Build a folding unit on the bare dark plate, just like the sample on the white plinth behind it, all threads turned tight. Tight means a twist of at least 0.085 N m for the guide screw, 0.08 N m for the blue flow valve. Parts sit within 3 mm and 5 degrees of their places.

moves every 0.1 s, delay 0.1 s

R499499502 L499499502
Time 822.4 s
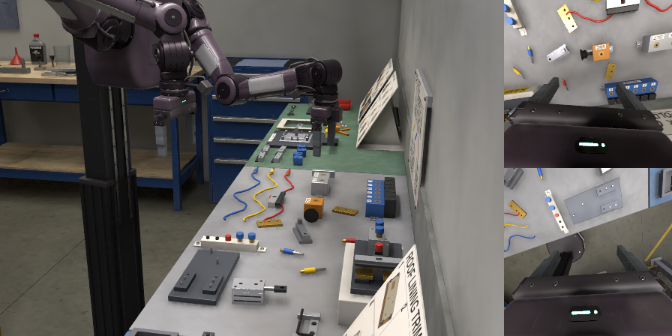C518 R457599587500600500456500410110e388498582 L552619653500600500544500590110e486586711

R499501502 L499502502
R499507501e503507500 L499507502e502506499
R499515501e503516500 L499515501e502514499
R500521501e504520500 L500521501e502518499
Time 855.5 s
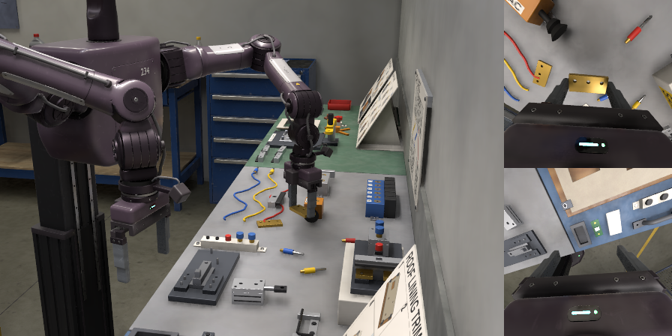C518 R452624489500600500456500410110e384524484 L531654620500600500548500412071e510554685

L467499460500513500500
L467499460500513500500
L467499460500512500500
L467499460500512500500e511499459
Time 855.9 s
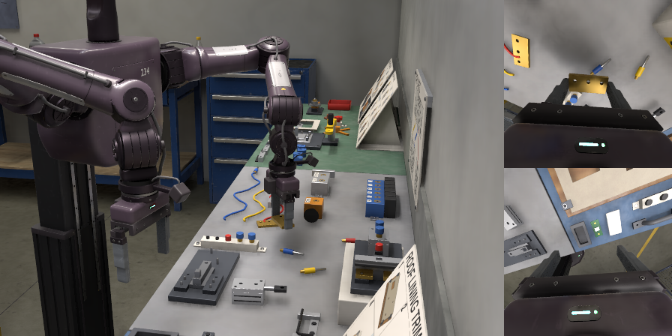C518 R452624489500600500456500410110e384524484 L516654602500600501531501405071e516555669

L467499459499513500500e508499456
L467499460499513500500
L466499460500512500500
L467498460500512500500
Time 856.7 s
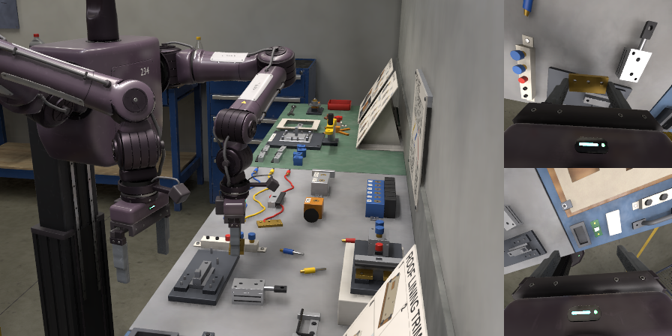C518 R452624489500600500456500410110e384524484 L487654566500600500493500400071e515557628

L472504465499511500500
L478512475500508501500
L486517485500506500500
L494515494
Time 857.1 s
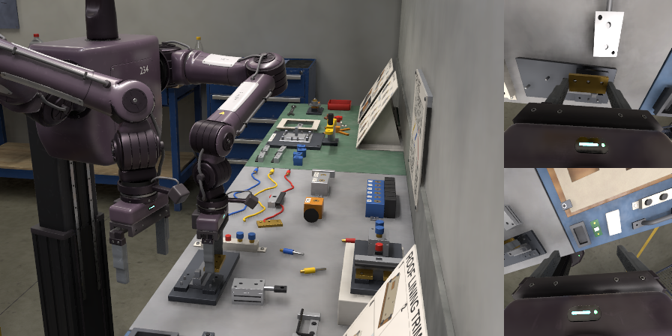C518 R452624489500600500456500410110e384523484 L478658554500600501481501402071e510559616

L498510499
L500505501
hold
hold
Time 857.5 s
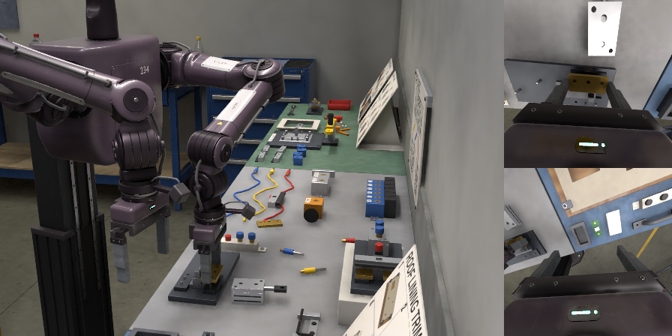C518 R452624489500600500456500410110e384523484 L477662553500600500479500402071e508562613

hold
hold
hold
L500499503
hold
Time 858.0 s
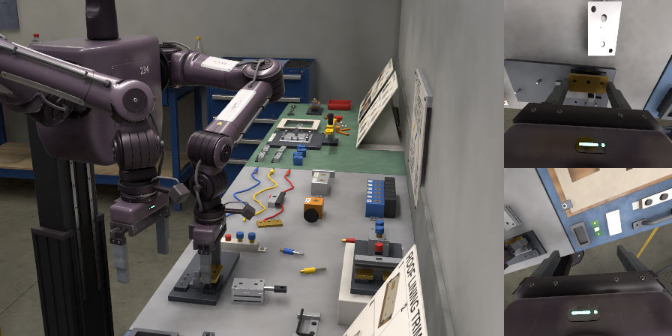C518 R452624489500600500456500410110e384523484 L477662553500600500479500402071e508562613

hold
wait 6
L499499501
L498500501
L498501501
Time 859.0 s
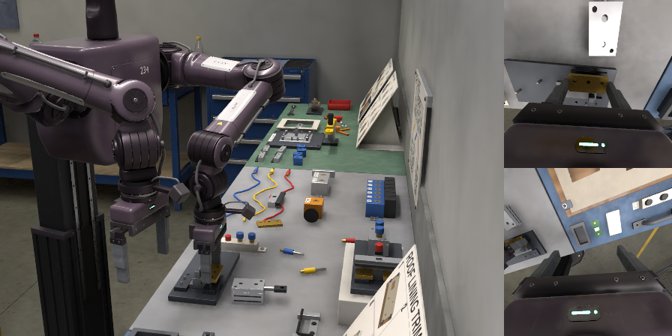C518 R452624489500600500456500410110e384523484 L477662553500600500479500402071e508562613

L499502501
L499504501
L498506501
L498506501
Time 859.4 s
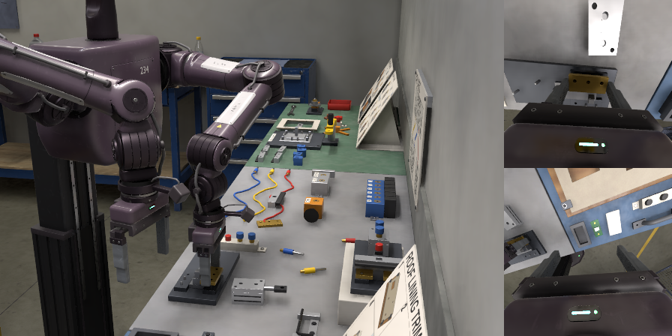C518 R452624489500600500456500410110e384523484 L477664553500600500479500402071e507564612

L499505502
L500504502
L500502501
hold
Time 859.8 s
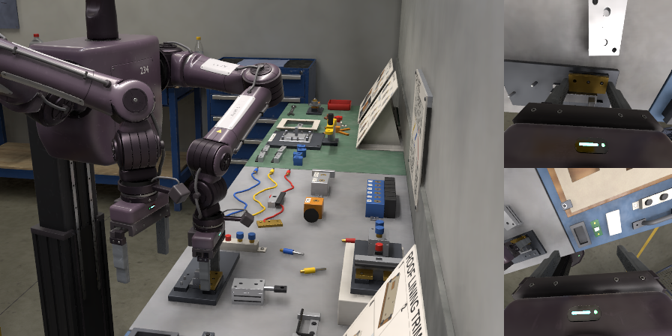C518 R452624489500600500456500410110e384523484 L477667553500600500479500402071e507565612

hold
L500500501500500500510
L500500501500500500508
hold
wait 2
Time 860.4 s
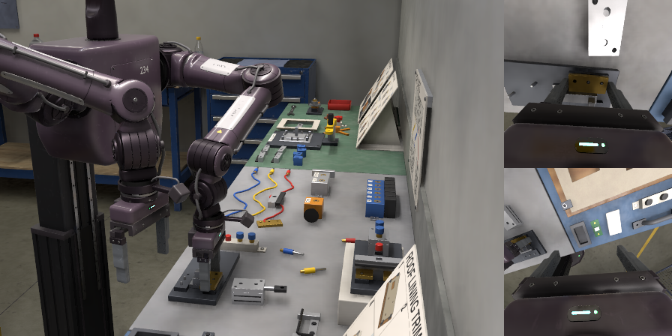C518 R452624489500600500456500410110e384523484 L477667553500600500479500402079e507565612

hold
L499499502
hold
hold
hold
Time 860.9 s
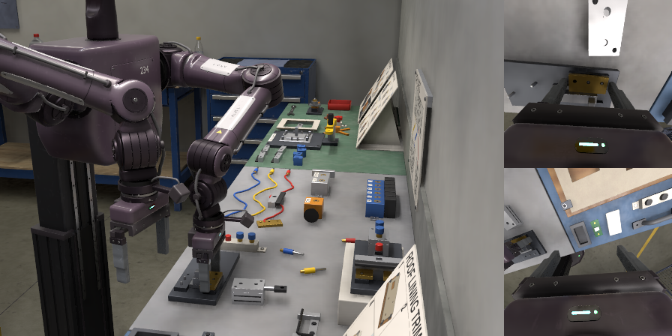C518 R452624489500600500456500410110e384523484 L477667553500600500479500402079e507565612

L500495501
L500489501
L499481502
L498475502
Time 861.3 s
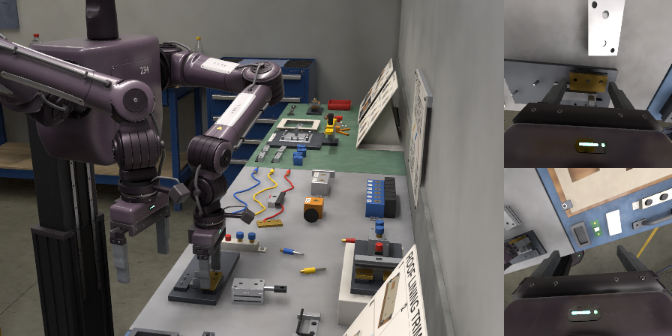C518 R452624489500600500456500410110e384523484 L477664553500600500479500402079e507564612

L499474501e502483501
L500477501e500480500
L500483501e499481499
L500489501e498486498
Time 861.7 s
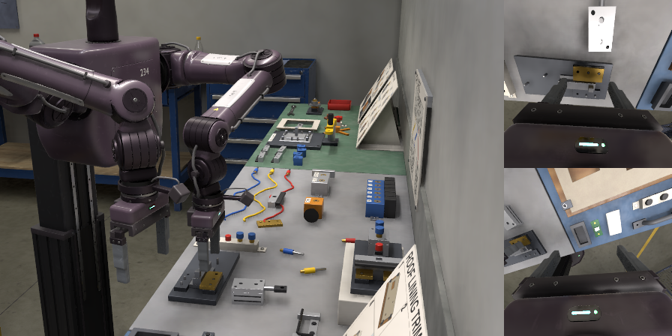C518 R452624489500600500456500410110e384524484 L477653553500600500479500402079e508554613

L499495502e500493500
hold
hold
hold
B499497500
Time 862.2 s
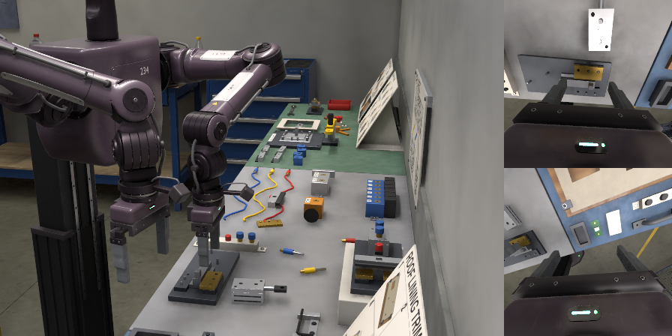C518 R452624489500600500456500410110e384524484 L477651553500600500479500402079e508553613

B496488500
B491475500
B487464500
B484457500
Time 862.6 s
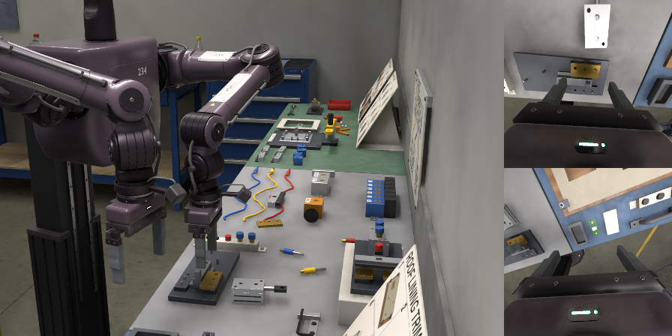C518 R448624485499600500456500410110e376524477 L472652549499600500479500402079e501553606

B483454499
B484457499
B487464500
B491475500
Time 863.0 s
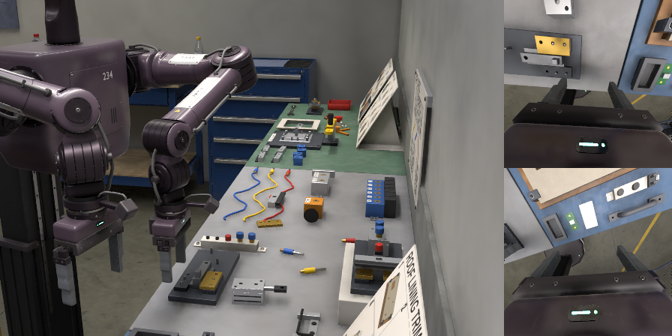C518 R430624468500600501456501410110e362524463 L455651533500600501479501402079e486553592

B496488500
hold
hold
hold
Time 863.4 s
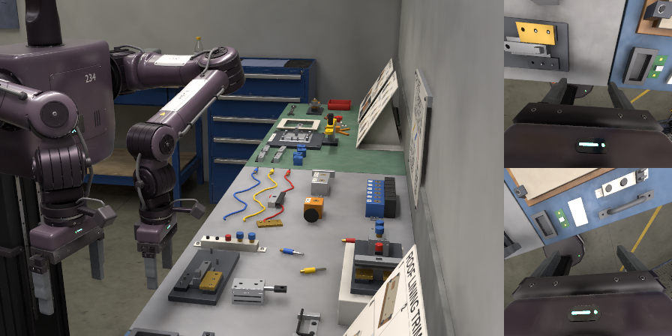C518 R428624466500600500456500410110e361523461 L453651530500600500479500402079e485553591

hold
hold
hold
hold
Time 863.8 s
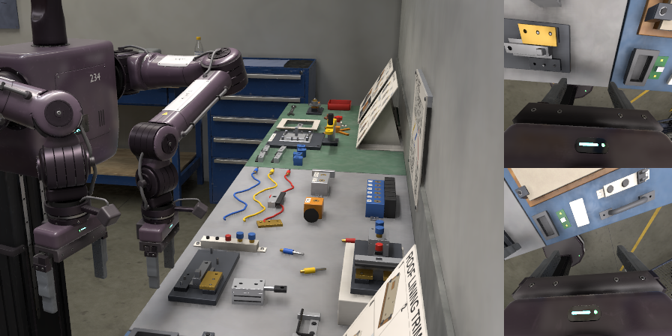C518 R428624466500600500456500410110e360524461 L453651530500600500479500402079e484553590

hold
hold
L501494504500501500504
L502490508500502500500
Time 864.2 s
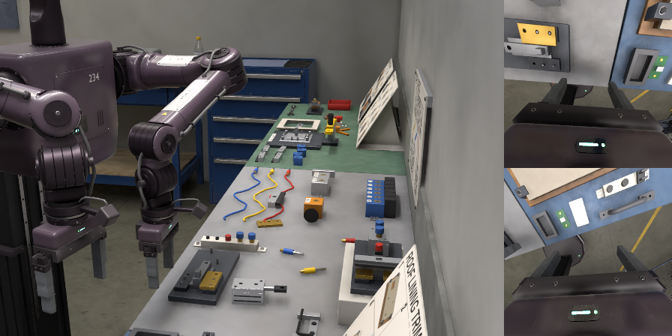C518 R428624466500600500456500410110e360523461 L453651530500600500479500402079e484552591

L508491520500505500500
L515495533500509500500
L521498543500512500500
L523500547500514500500
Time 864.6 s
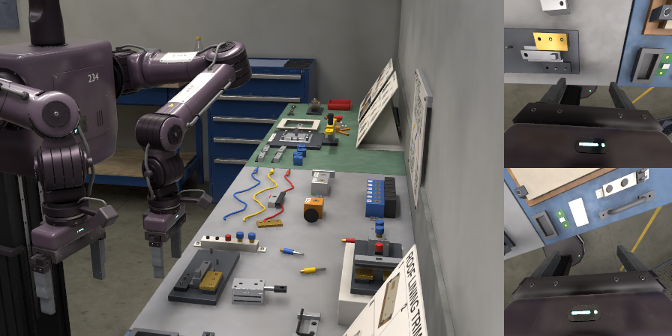C518 R428624466500600501456500410110e360524461 L458648540500600500469500405083e490549603

L523500548500514500500
L521500547500513500500e507490547
L522499546500513500500e503490547
L522499547500513500500e500494550
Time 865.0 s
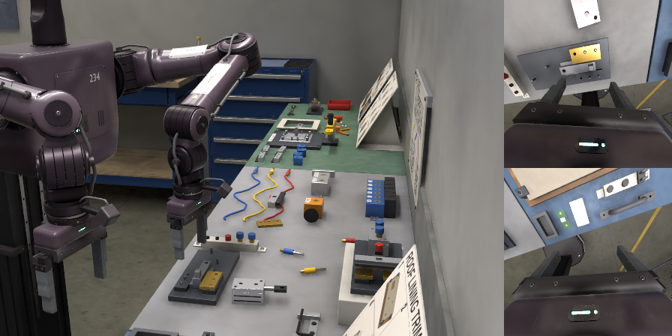C518 R428624466500600500456500410110e360524461 L468648561500600500450500413083e493545625

L522500548500513500500e496495550
L523500548500514500500
L523499547500514500500
L522499547500513500500e485509552
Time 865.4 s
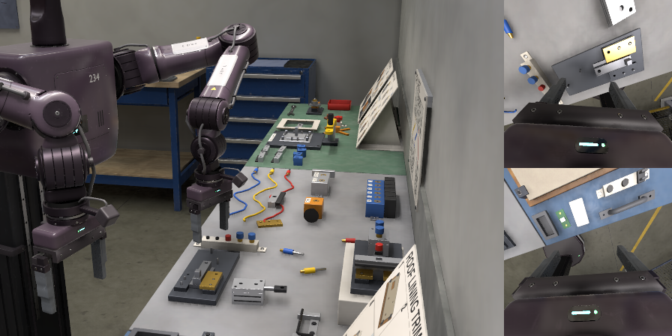C518 R428624466500600501456500410110e360524461 L478648579500600500435500424083e492543642

L522500547501513500500e483512550
L522500547501514500500e479508546
L523500547500514500500e475511544
L523499547500514500500e473516540
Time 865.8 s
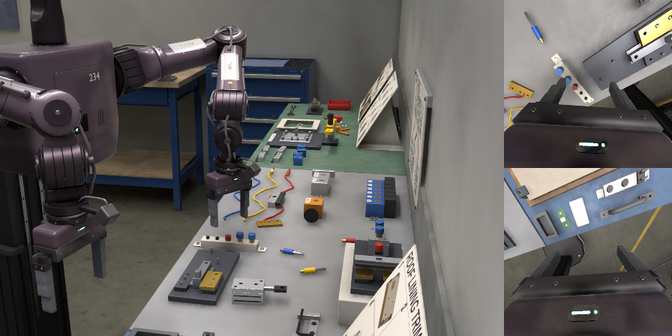C518 R428624466500600500456500410110e360524461 L489648602499600500419499441083e480549671

L522499547500514499500
L522500546500514499500
L522500546501513500500
L522500546501513500500
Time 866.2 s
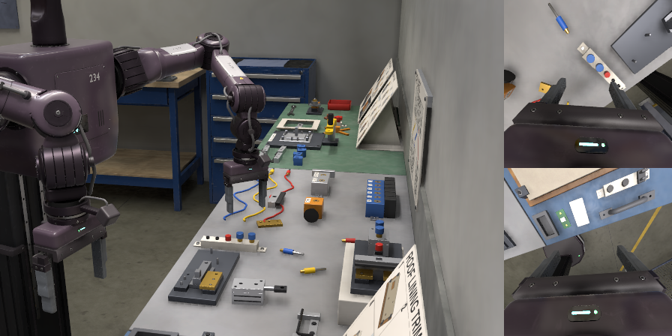C518 R428624466500600500456500410110e360524461 L499648622500600500409500459083e468555685

L523499546500514499500
L522501545500514499500
L518508539501512500500
L514515531501509500500
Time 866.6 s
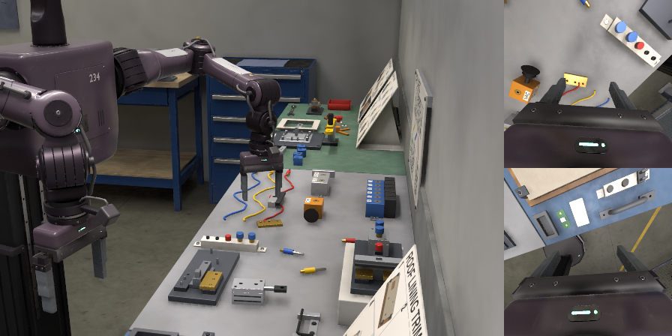C518 R428624466500600500456500410110e360524461 L510649642500600499402500478083e459559692

L509521519501506500500
L504524510
L501519504500501499500
L500511501
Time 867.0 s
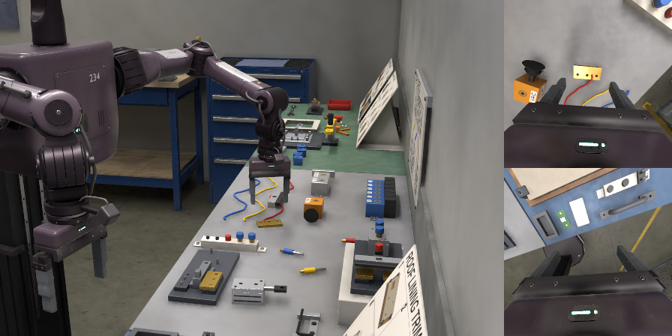C518 R428624466500600500456500410110e360524461 L513659650499600501401499485083e461559691

L499504500
hold
hold
hold
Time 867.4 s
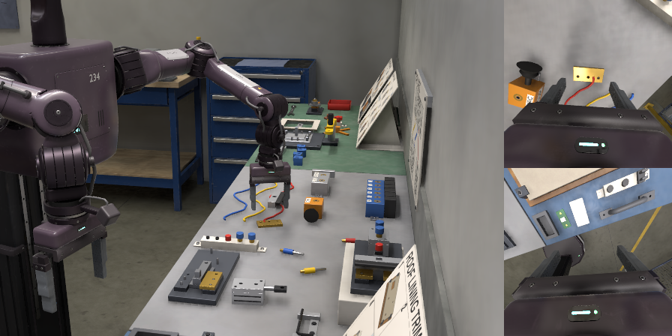C518 R428624466500600500456500410110e360524461 L514661650500600500401500486083e461559691

hold
hold
L498499499
L498499498
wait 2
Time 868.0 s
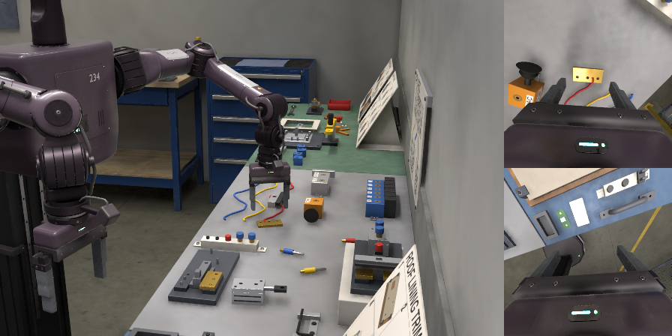C518 R428624466500600500456500410110e360524461 L513661649500600500401500486083e461559690

hold
L499503499
L499508499
Re503499500 L499514500e506503496
L499518500e507505494
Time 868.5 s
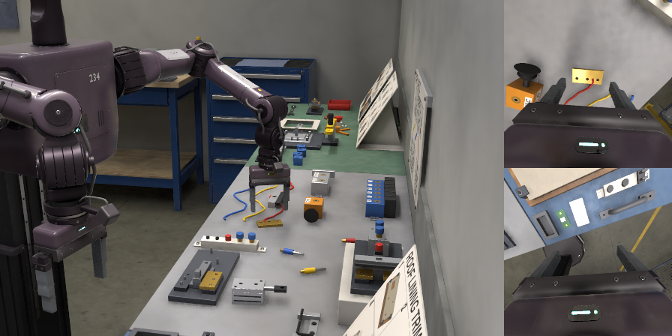C518 R428624466500600500456500410110e360524461 L513663649500600500401500486083e463560689

L498519500
L499517499
L499512500
L499507500
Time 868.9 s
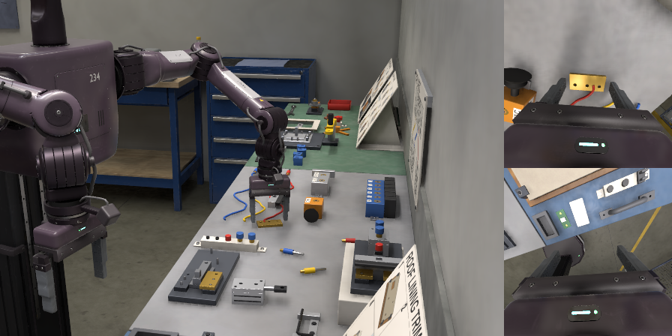C518 R428624466500600500456500410110e360524461 L513672649500600500401500486083e465561687

hold
hold
L499499500500500500460
L499499500500500500460
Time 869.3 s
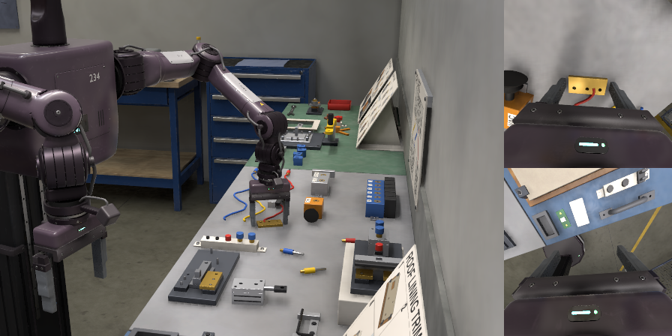C518 R428624466500600500456500410110e360524461 L513673649500600500401500486083e466561687

L499500500500500500460
hold
hold
L499499500500500500460
L499499500500500500490
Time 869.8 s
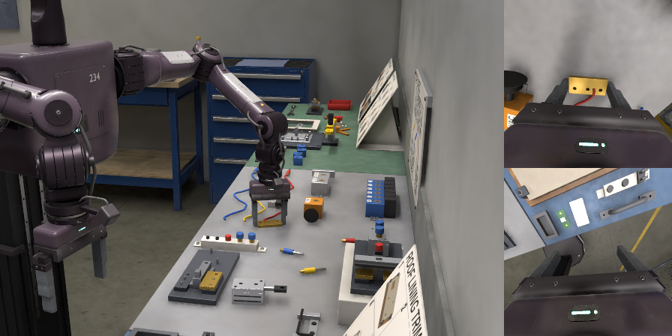C518 R428624466500600500456500410110e360524461 L513673649500600500401500486071e466561687

L499499500500500500490
L499499500500500500490
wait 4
L499492500
L499484500
L498471499
L496461495500498500500
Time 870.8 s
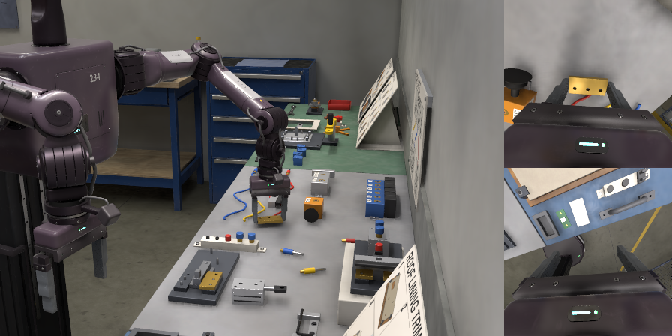C518 R428624466500600500456500410110e360524461 L513669649499600500401499486071e464561688

L490461483500493500500
L483468470500489500500
L478481460501486500500
L475493455501484500500
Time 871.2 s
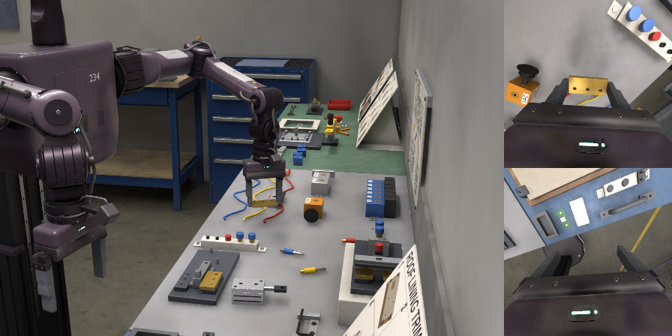C518 R428624466500600500456500410110e360524461 L507653637500600500404500471071e462559690

L474499454500482500500
L474499454499482500500
Re502499500 L474499453499482500500e528495475
L473499454500482500500e531496469
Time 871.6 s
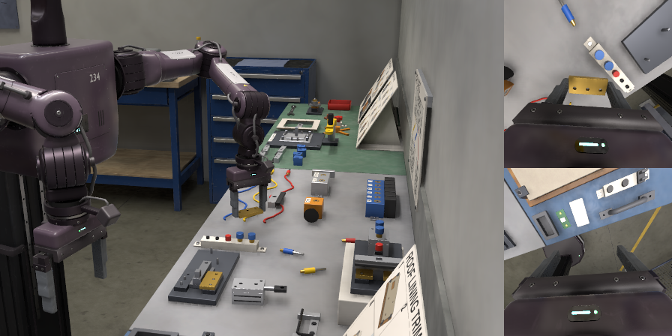C518 R428624466500600500456500410110e360524461 L497653619500600500414500449071e469559684

L474498454500483500500e530497465
L474499454500483500500e530499460
L474499454500482500500e528501457
L474499455499482500500e525503454
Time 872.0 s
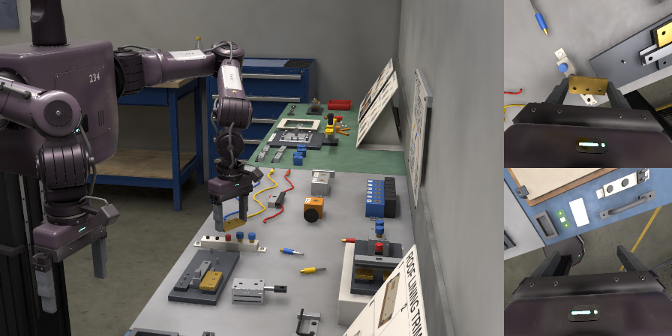C518 R428624466500600500456500410110e360524461 L485653596500600501433501426071e485558664

L474499455499482500500e522504452
L474499454499482500500e519499445
Re502498500 L474499454500482500500e515495441
L475499455500482500500e510498442
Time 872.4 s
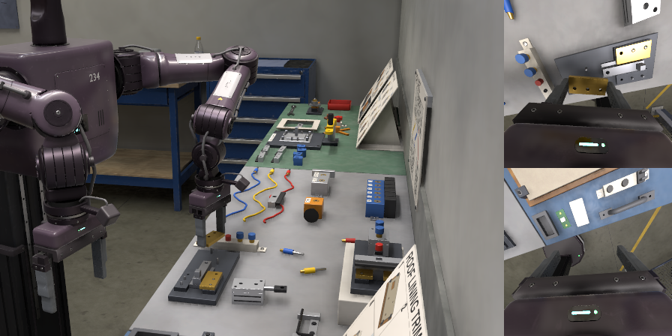C518 R428624466500600500456500410110e360523461 L473653576500600500455500411071e494557640

Re503500500 L475501456500483500500e504495443
L477504460499485500500e500497448
L483511471499488500500
L490517483500492500500
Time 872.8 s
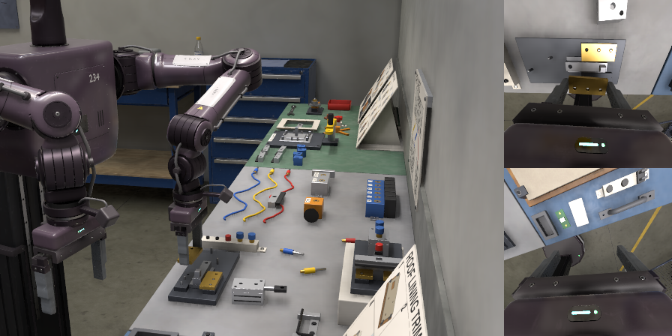C518 R428624466500600500456500410110e360524461 L464656558500600500476500403071e494558618

L495516493
L498511499499499500500
L500505501
hold
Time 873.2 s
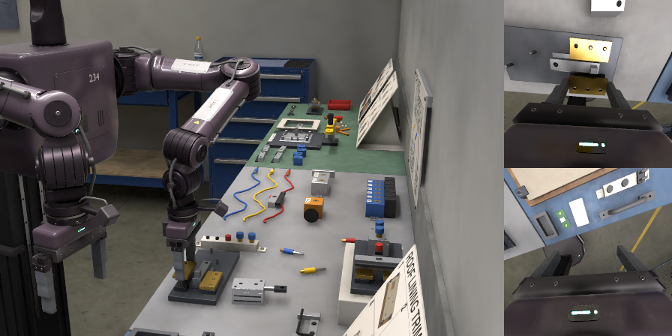C518 R428624466500600500456500410110e360523461 L463662556500600500480500402071e494562615

hold
hold
hold
L499499502
L500499503
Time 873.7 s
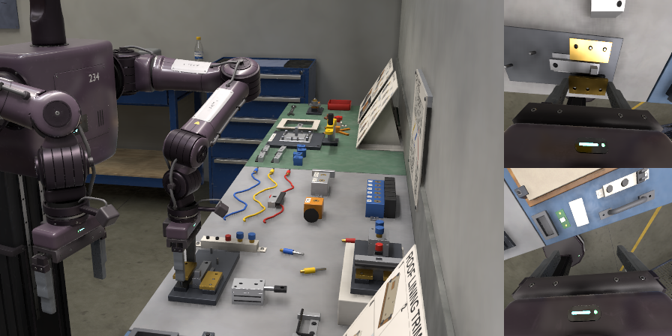C518 R428624466500600500456500410110e360523461 L463662556500600500480500402071e494562615

hold
hold
hold
hold
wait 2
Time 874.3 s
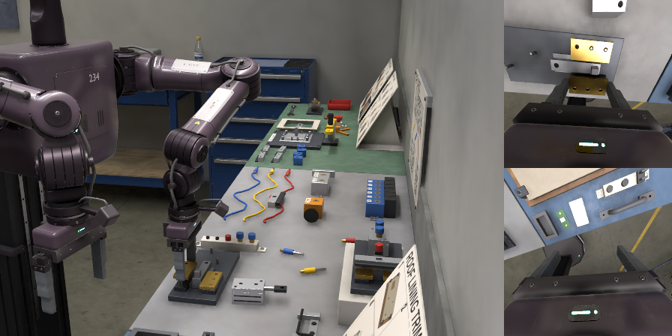C518 R428624466500600500456500410110e360523461 L463662556500600500480500402071e494562616

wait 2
L500500501
L501500501500501500500
L501501501
L500501501
L499503501
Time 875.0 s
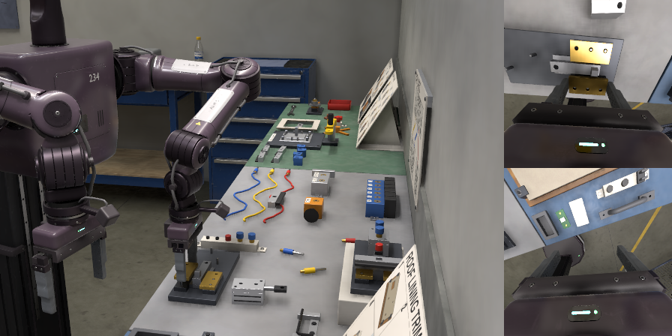C518 R428624466500600500456500410110e360523461 L463662556500600500479500402071e494562615

L500505501
L500506501
L500506501
L500505502
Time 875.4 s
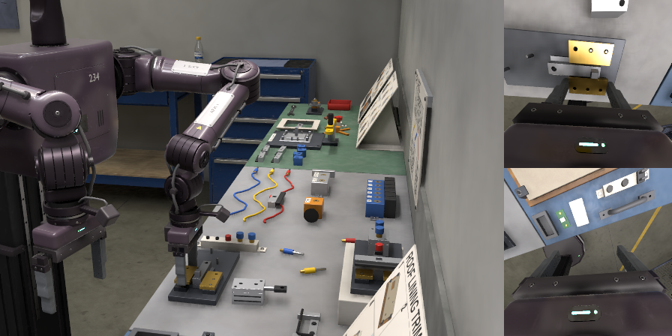C518 R428624466500600500456500410110e360523461 L464665556500600500479500402071e493564615

L499504502
L499502502
L499501501
hold
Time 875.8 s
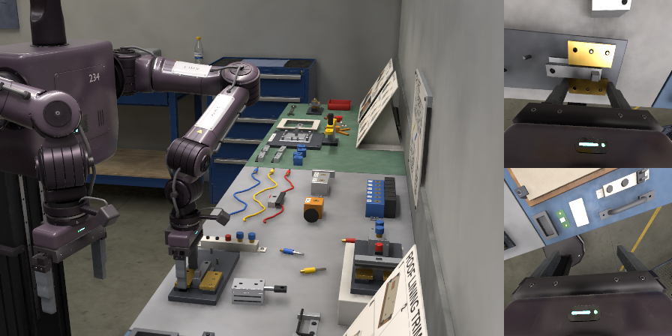C518 R428624466500600500456500410110e360523461 L464667556500600500479500402071e493565615

hold
L499501501500500500510
L499501501500500500508
hold
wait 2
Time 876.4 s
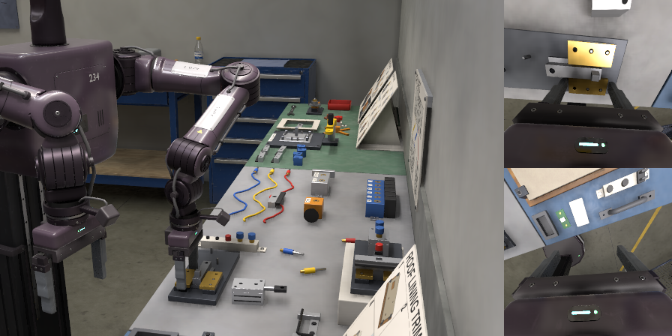C518 R428624466500600500456500410110e360524461 L463667556500600500479500402081e493565615

hold
L500499502
hold
hold
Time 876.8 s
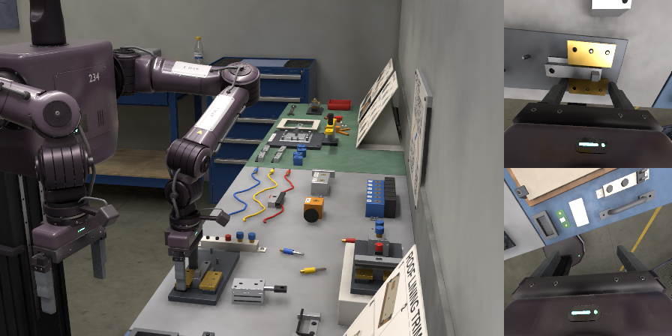C518 R428624466500600500456500410110e360523461 L463667556500600500479500402079e493565615

hold
L500493501
L500484503
L502474512
L505469523
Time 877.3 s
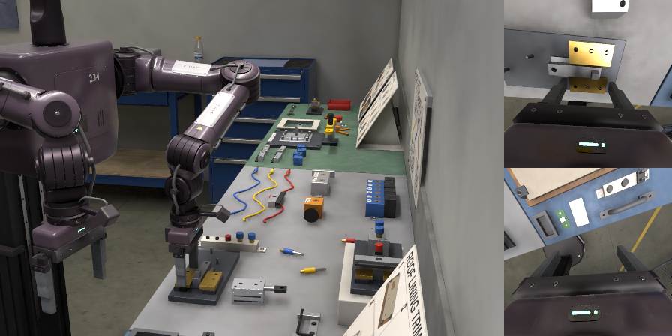C518 R428624466500600500456500410110e360523461 L464662557500600500479500402079e494561618

L508477538
L510489549500500500460e499489549
L512496554500500500460e494491555
Re503500500 L512498554500500500460e489495558
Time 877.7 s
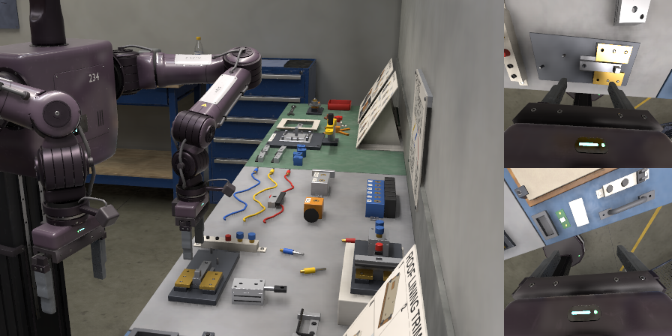C518 R428624466500600500456500410110e360524461 L467654571500600500479500402079e494556633

L511499554e483498561
L512500554
L511502553
L510502550
